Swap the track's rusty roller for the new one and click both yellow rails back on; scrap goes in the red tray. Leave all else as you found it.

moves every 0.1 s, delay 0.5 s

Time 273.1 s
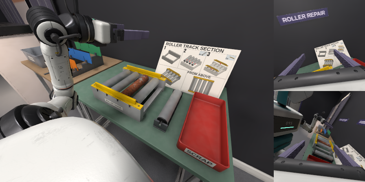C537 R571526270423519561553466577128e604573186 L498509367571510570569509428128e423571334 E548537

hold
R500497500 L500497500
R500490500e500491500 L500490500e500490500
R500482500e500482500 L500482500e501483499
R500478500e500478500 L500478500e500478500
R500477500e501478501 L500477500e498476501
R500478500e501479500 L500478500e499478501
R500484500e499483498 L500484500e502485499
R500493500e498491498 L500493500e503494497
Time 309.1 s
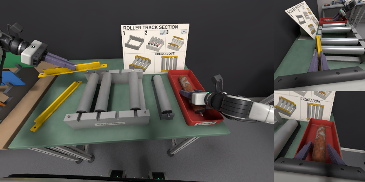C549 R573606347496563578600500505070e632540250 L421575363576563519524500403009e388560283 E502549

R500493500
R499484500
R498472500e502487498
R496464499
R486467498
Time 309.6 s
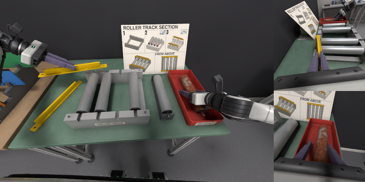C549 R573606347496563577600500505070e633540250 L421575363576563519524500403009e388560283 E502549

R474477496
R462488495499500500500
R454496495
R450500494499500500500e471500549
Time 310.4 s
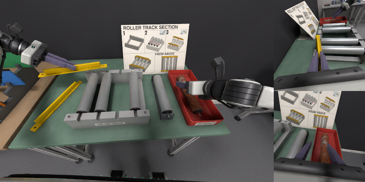C549 R559588345496564577600500505070e630535257 L421575363575563519524500403009e388560283 E502549

R489507498
R496504499
hold
hold
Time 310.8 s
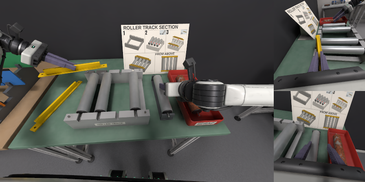C549 R539589342496565576600500505070e617536278 L421575363575563519524500403009e388560283 E502549

R500506501
R500514503
R500521505e498507501
R500524505
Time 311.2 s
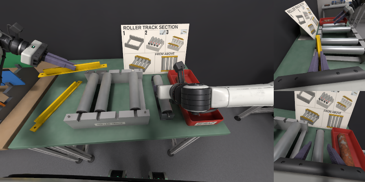C549 R534591342496565576600500505070e611538284 L421575363576563519524500403009e388560283 E502549

R500521504
R500516502500500500460
R500509501500500500460
R500503500500499500460
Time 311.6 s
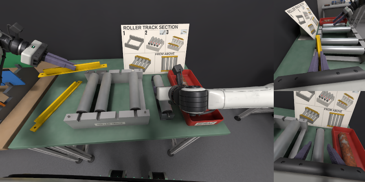C549 R534595343496566575600500505070e610540284 L421575363576563519524500403009e388560283 E502549

R500501500
R500500500500500500460
R500500500500501500490
R500500500500500500490
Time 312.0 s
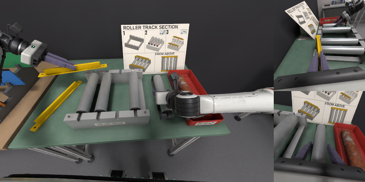C549 R534603344496566575600500505070e609544284 L421575363576563519524500403009e388560283 E502549

R500500500500500500490
hold
hold
hold
hold
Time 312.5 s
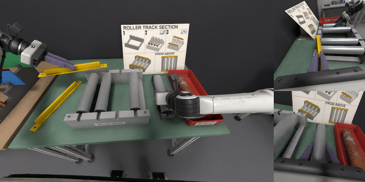C549 R534604344496565576600500505049e609544284 L421575363576563519524500403009e388560283 E502549

R500494500
R500485500
R498470501
R495461501e499479504
R494463500e496480505
R494471499e494485505
R496483499
R499493500
hold
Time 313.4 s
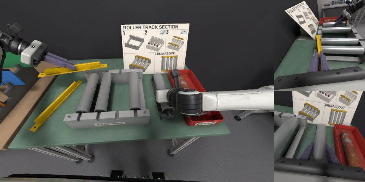C549 R533598344496566575600500505049e610542284 L421575363576563519524500403009e388560283 E502549

hold
R495493500
R487487499
R474482498
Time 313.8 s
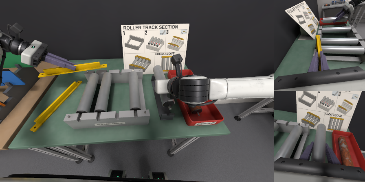C549 R531586344496566575600500505049e608535286 L421575363576563519524500403009e388560283 E502549

R463481497
R453487497e454494525
R448494496e447496524
R446497496e445498519 Le499496499
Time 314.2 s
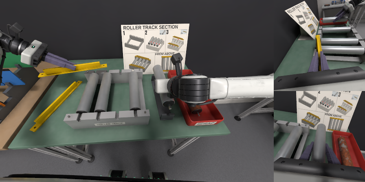C549 R530585344496566575600500505049e608535286 L421575363576563519524500403009e387560283 E502549

R446498496e446500514
R447500496e448503509
R450500496e450502505
R460506496e460504501
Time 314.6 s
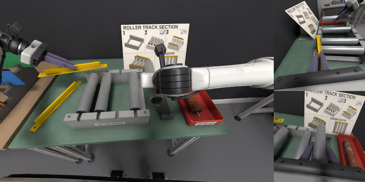C549 R515578344496566575600500505049e592531296 L421574363575563519524500403009e387560283 E502549

R473511497e474505500
R487512499
R496509499
R501505499
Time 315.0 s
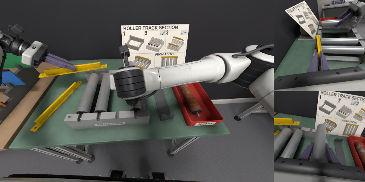C549 R491579342497566575600500505049e567532303 L421575363575563519524500403009e387560282 E502549

hold
hold
hold
R500501500
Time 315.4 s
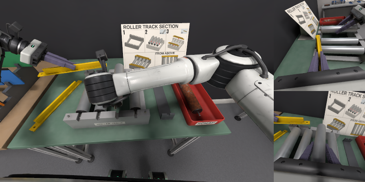C549 R478582342496566575600500505049e554533303 L421574363576563519524500403009e387559283 E502549

R500505499500501500500
R500511499
R500515499
R500516499
R500514499
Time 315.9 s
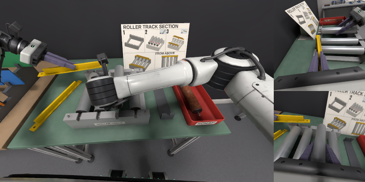C549 R478584341496566575600500505049e555534303 L421574363576563519524500403009e387559283 E502549

R500510499
R500506500
hold
hold
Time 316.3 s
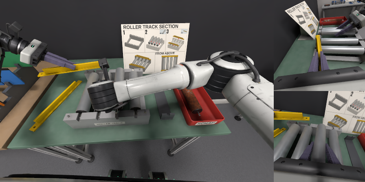C549 R478589341497566575600500504049e554537303 L421574363576563519524500403009e387559283 E502549

hold
R500501499499500500514
R500501499499500500512
hold
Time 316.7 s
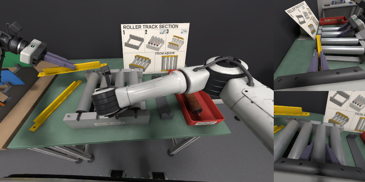C549 R478594342496565576600500505049e554540303 L421574363576563519524500403009e387559283 E502549

hold
hold
hold
hold
hold
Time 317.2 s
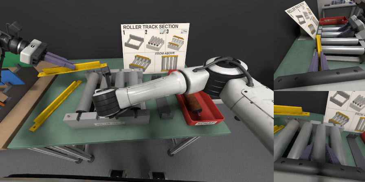C549 R478594342496565576600500505049e554540303 L421574363576563519524500403009e387559283 E502549

R500493499
R500484498
R502472496
R505463495
R514465495500498499500
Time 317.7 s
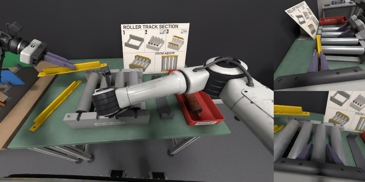C549 R478594341496566575600500505061e554540303 L421574363576563519524500403009e387559283 E502549

R524473496500496499500 L501499500
R536482498500495500500 L508500502500501500500
R545489500500493500500 L516500504500502500500
R549493500500492500500e564494487 L528501506500503500500
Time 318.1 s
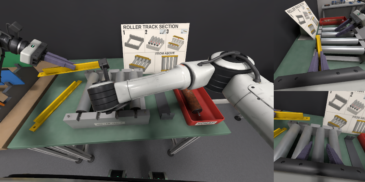C549 R478585340496566575600500505061e555536303 L421574363576563519524500403009e387559283 E502549

R549494499500493500500e565494480 L538501508500504500500e517503512
R549495499500493500500e565497472 L544502509500505500500
R549495500499493500500e562501465 L546502511500505500500
R549491500500493500500e561498457 L547500511501505500500
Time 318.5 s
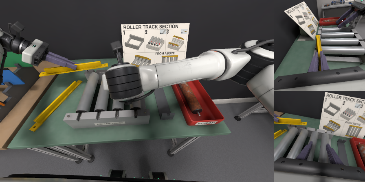C549 R491574339491566575599500512061e568530303 L423574364576563518523500403009e388559283 E502549

R548493498500492499500 L547501509501505500500
R546495499500493499500 L545503509500505500500
R543494500500494500500 L542502510500505500500
R532496499499495500500 L534506508500504500500
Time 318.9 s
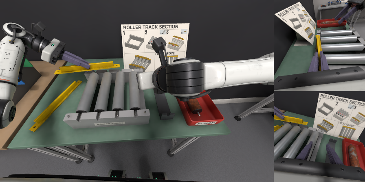C549 R513572338482565573597500524061e597528293 L440575367577563513517499401009e395561288 E502549

R520497500500497500500 L523509505500502500500
R509498501 L510509503
R503500500 L502507501
hold
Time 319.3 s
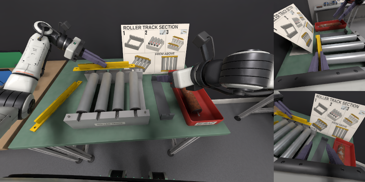C549 R534569337474565571594499535061e621529272 L461577372578563506508500400009e406560296 E502549

L500501500
L500500500500501500500
hold
hold
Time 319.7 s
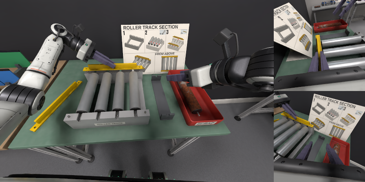C549 R542568337471565570592500539061e629530259 L470580373578563504505499400009e413559299 E502549

L500501500
L500503500501499500500
L500507500
L500508499
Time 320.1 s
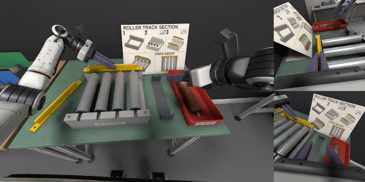C549 R542568337471565570592500538061e629530259 L470581374578563503505499400009e413560299 E502549

L500508500
L500506500
L500504500
hold
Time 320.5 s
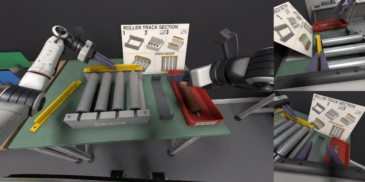C549 R542568337471565570592500538061e629530259 L470582374577563504505500400009e413560299 E502549

L500504500
hold
L500503500
L500501500
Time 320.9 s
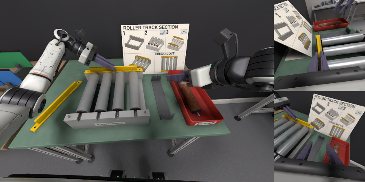C549 R542568337471565570592500538061e629530259 L470584374578563504505500400009e412562298 E502549

L500498500
hold
hold
L500498500500500500523
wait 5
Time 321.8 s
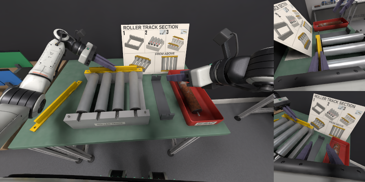C549 R542568337471565570592500538061e629530259 L470584373578563504505500400009e412562298 E502549

hold
L499492500
L496484499500500500508
L489477496500498500500
L482475492499494500500
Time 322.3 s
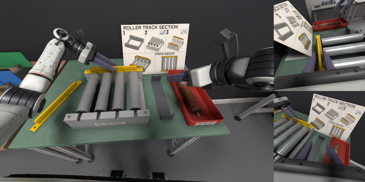C549 R542568337471565570592500538061e629530259 L470584373578563504505500400032e412562298 E502549

L473482486499490500500e475513481
L465493480500486501500e468523470
L461499477500483500500
L460501476499482500500
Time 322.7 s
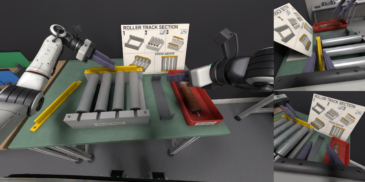C549 R542568337471565570592500538061e629530259 L468579373578563505506500400032e412560299 E502549

L459502476499482500500
L458503476499483500500
L458503475499483500500e473507454
L458503476499482500500e478506453
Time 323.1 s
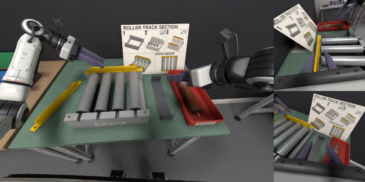C549 R542568337471565570592500538061e629530259 L455573366575564519524501403040e401565291 E502549

L459506476499482500500e482505452
L459510477499482500500e488507453
L460517478499482501500e498514456
L462523479499482501500
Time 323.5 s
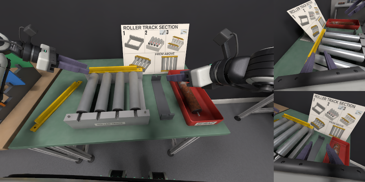C549 R542568337471565570592500538061e629530259 L436573356566564539550500414040e384572270 E502549

L462527480499482500500
L463529482499482500500
L469530485498482501500
L476529488498484501500
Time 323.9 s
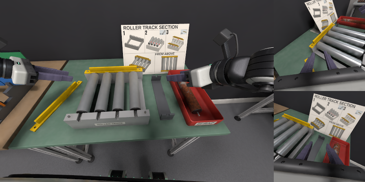C549 R542568337471565570592500538061e629530259 L418577345552564556573500431040e376575249 E502549

L486523493499488501500
L494516498500492500500
L498509500499496500500
hold
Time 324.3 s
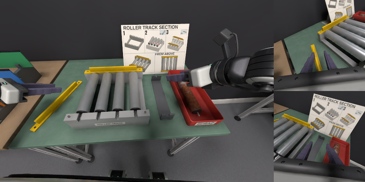C549 R542568337471565570592500538061e629530259 L402588337535565567589500454040e381584230 E502549

L500500500
hold
hold
L500504501
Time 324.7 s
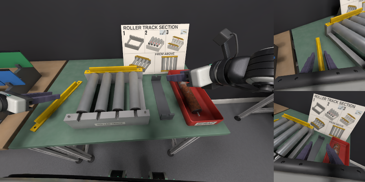C549 R542568337471565570592500538061e629530259 L396597334524566572595500469040e387590221 E502549

L501508502
L501514504
L502517505500499500500
L502514504e509507499
L501510502500500500460e507506500
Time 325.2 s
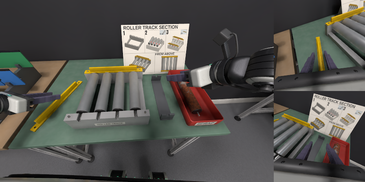C549 R542568337471565570592500538061e629530259 L396597334523566571595500470040e387590221 E502549

L500506501e503503500
L500503501e501501499
hold
hold
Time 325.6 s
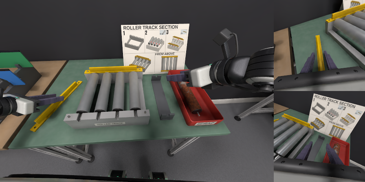C549 R542568337471565570592500538061e629530259 L397603336523566571595500470040e389591221 E502549

hold
hold
hold
L500490500
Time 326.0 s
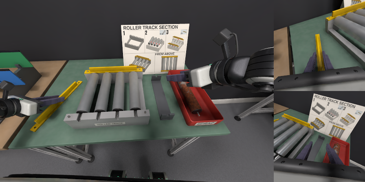C549 R542568337471565570592500538061e629530259 L397606337523566571595500470015e391593221 E502549

L501477499
L502461499
L504452499
L504457499
L503468499
L502483499
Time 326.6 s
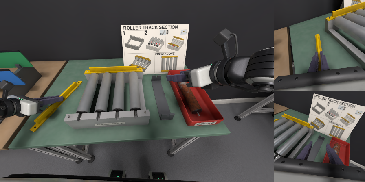C549 R542568337471565570592500538061e629530259 L397604337523566571595500470009e390592221 E502549

L501495500
hold
hold
L504494498500502500500
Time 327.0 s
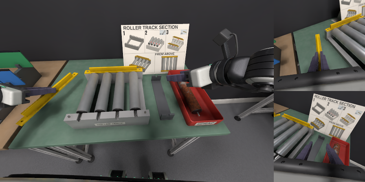C549 R542568337471565570592500538061e629530259 L398586336522567571595500470009e383586228 E502549

L509488496500506500500
L518481493500511500500
L526478490500516500500
L533482487501518500500
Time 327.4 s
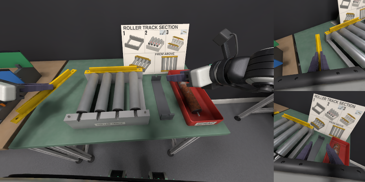C549 R542568337471565570592500538061e629530259 L399582336523567571595500470009e381584230 E502549

L538490484500519500500
L542496483500519500500
L543499482500519500500
L543500481500519499500e501502508
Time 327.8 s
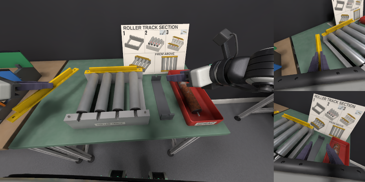C549 R542568337471565570592500538061e629530259 L403577334529567569592500461009e379582232 E502549

L543500481500519499500e501501510
L543500481500519499500
L543500480500519500500
L542500481500519500500
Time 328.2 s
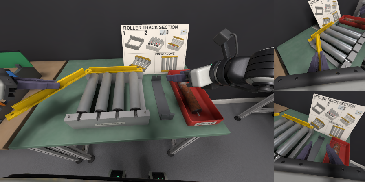C549 R542568337471565570592500538061e629530259 L420572327547567558578501437009e376579235 E502549

L542500481500519499500
L541500480500519499500
L540500480500519499500e506500526
L538502482500517500500e511503528
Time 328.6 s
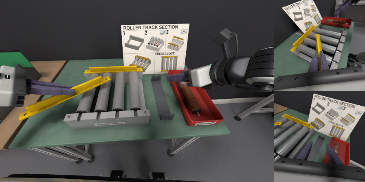C549 R542568337471565570592500538061e629530259 L439572318562567542556500417009e376578239 E502549

L534505484500515500500
L523511489500511499500
L513517494500506499500
L505516498
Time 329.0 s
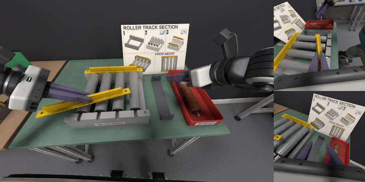C549 R542568337471565570592500538061e629530259 L458572309571567522529500404009e376575247 E502549

L501511500
L500505500
hold
hold
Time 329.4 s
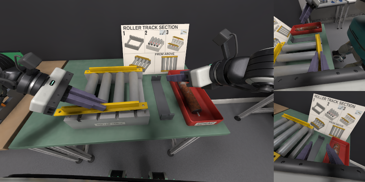C549 R542569337471565570592500538061e629530259 L472575302574567505507500400009e380577257 E502549

L499501501500501500500
L500503501
L500505501
L500506500501500500500
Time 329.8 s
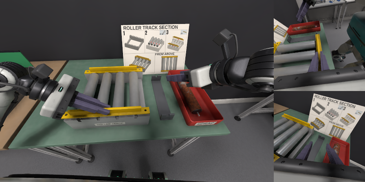C549 R542569337471565570592500538061e629530259 L473580302575566504505500400009e381579254 E502549

L500507500
L500507500
L500507500
L500505500
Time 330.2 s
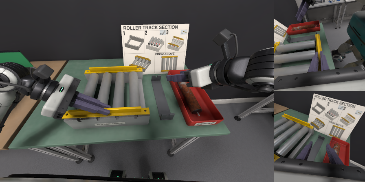C549 R542569337471565570592500538061e629530259 L473581302575566503504500400009e381579254 E502549

hold
L499504500
hold
hold
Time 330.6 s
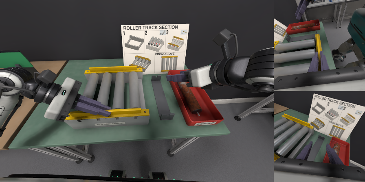C549 R542569337471565570592500538061e629530259 L473584302575566504504501400009e381581252 E502549

L499501500
L500499500
L500498500
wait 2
L500498500500500500523
hold
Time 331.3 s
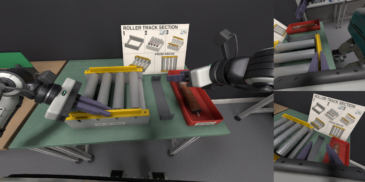C549 R542569337471565570592500538061e629530259 L473584302575566504505501400009e381581252 E502549

hold
hold
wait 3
L499501500
hold
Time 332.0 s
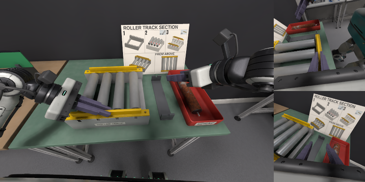C549 R542568337471565570592500538061e629530259 L474584302575566504505501400012e382581252 E502549

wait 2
L498494500
L496486500500500500538
L489476501
L480469502
L471468504
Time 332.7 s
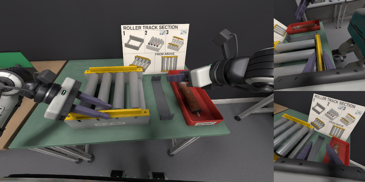C549 R542569337471565570592500538061e629530259 L473584302575566504504501400032e381580252 E502549

L465470505e490485502
L464473505
L466477505
L474483504
